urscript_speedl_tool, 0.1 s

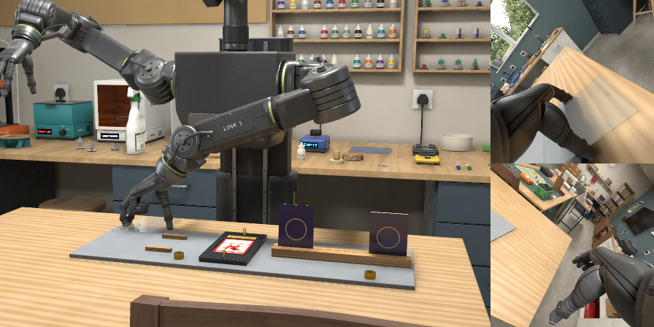R -503 71 1345, 0 100 0, -34 0 -94, 81, tips 13 -10 103, 18 89 104, 3 90 105, -11 90 102, -24 88 86. L -203 340 1226, -4 100 -6, 97 2 -25, 81, tips 12 9 103, 20 -87 105, 6 -87 106, -8 -34 55, -18 -33 50. Base. Camera 354, 0 17 99, 100 0 0

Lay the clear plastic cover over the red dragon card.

speedl(in_tool([0.000, 0.000, 0.000, 0.00, 0.00, 0.00]), a=5) # right
rq_move(0) # right
set_thumb([0.000, 0.000, 0.000]) # right
set_index([0.000, 0.000, 0.000]) # right
set_middle([0.000, 0.000, 0.000]) # right
set_ring([0.000, 0.000, 0.000]) # right
set_little([0.000, 0.000, 0.000]) # right
speedl(in_tool([0.001, 0.000, -0.009, 0.00, 0.00, 0.00]), a=5) # left
rq_move(40) # left
set_thumb([0.000, 0.000, 0.000]) # left
set_index([0.000, 0.000, 0.000]) # left
set_middle([0.000, 0.000, 0.000]) # left
set_ring([0.000, 0.002, -0.014]) # left
set_little([0.000, 0.000, 0.000]) # left
set_base([0.000, 0.000, 0.00])
